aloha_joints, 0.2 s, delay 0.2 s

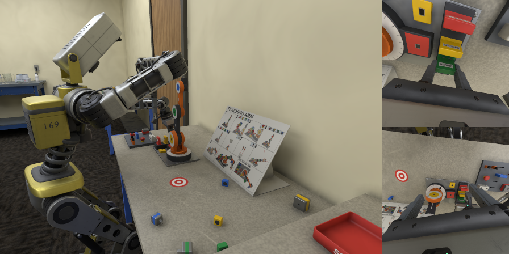R joints 120 20 -95 105 -62 88 -97, 352 -22 1015, 0 0 -100, 0 100 0, 110. L joints 72 16 -76 77 -118 84 -140, 542 38 810, 22 -7 -97, 32 95 0, 41. Torso joints 330. Base. Camera -201 -947 1242, 64 71 -29, 74 -67 -1
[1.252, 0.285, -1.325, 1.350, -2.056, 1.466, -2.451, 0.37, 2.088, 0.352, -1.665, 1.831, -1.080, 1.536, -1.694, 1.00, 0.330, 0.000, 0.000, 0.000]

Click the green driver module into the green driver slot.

[1.234, 0.283, -1.334, 1.334, -2.060, 1.450, -2.450, 0.01, 2.087, 0.351, -1.665, 1.827, -1.080, 1.537, -1.697, 1.00, 0.330, 0.000, 0.000, 0.000]
